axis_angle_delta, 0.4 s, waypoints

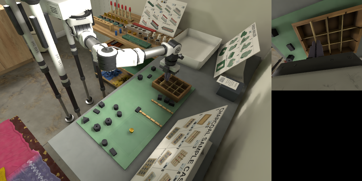R 750 164 864, 0 0 -100, 99 -16 0, 2. Base. Camera 995 -563 1526, -38 58 -72, 82 56 2

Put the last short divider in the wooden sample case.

position: 0.0 0.0 -1.3; rotation: 0.86 0.50 0.03 0.1; gripper: 0.0
base: 0.0 0.0 0.0
